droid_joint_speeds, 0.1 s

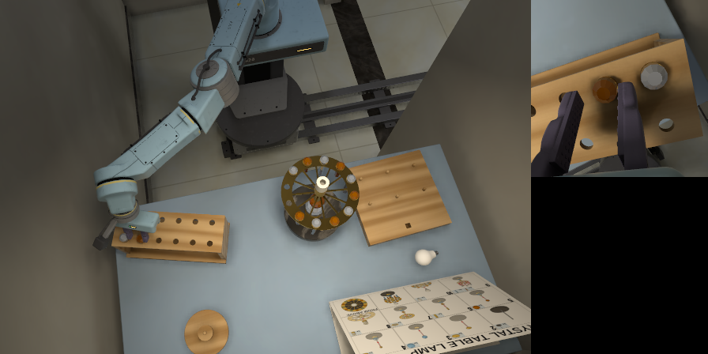R joints 19 82 -75 40 65 81 118, 701 -453 927, 37 -15 -92, -38 -92 0, 31. Torso joints 546. Base. Camera 996 -148 1947, -35 6 -94, 21 98 -2

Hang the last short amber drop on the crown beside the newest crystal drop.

[-0.01, 0.08, 0.08, 0.03, 0.07, -0.13, -0.04, 0.57, 0.000, 0.000, 0.000, 0.00]
